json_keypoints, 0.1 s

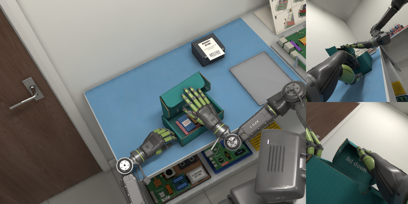R 533 76 940, 86 31 -40, 37 14 92, 30, tips 56 104 75, 27 144 96, 4 153 102, -17 145 97, -41 124 83. L 458 196 886, 19 -76 -62, -16 60 -78, 21, tips 15 -29 124, 21 -64 125, 4 -65 125, -12 -65 122, -27 -67 109. Base. Camera -217 365 2231, 55 -11 -83, -38 -92 -13
{"right": {"points": [429.2, 39.0, 988.0, 523.3, 72.4, 916.9, 542.1, 79.6, 962.8], "thumb": [55.8, 103.6, 74.6], "index": [27.2, 144.1, 96.5], "middle": [4.3, 153.3, 102.0], "ring": [-17.4, 145.2, 96.8], "little": [-40.7, 124.4, 83.3]}, "left": {"points": [434.5, 287.6, 960.5, 454.6, 208.6, 870.1, 461.1, 184.3, 901.9], "thumb": [14.9, -28.8, 124.2], "index": [20.8, -64.2, 125.2], "middle": [4.1, -64.6, 125.2], "ring": [-12.3, -65.4, 121.7], "little": [-27.4, -67.1, 109.4]}, "base": [0.0, 0.0, 0.000]}

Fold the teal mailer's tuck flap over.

{"right": {"points": [431.9, 38.4, 982.4, 526.7, 72.9, 912.7, 545.0, 79.4, 958.8], "thumb": [56.1, 103.6, 75.3], "index": [27.2, 146.1, 93.7], "middle": [4.3, 153.2, 102.1], "ring": [-17.1, 143.8, 98.1], "little": [-40.8, 127.4, 77.3]}, "left": {"points": [434.4, 287.5, 959.5, 454.4, 208.6, 868.9, 461.0, 184.0, 901.1], "thumb": [15.0, -28.4, 124.8], "index": [20.7, -64.8, 125.2], "middle": [4.1, -64.8, 125.2], "ring": [-12.4, -65.6, 121.7], "little": [-27.3, -66.9, 109.4]}, "base": [-0.1, 0.2, 0.000]}
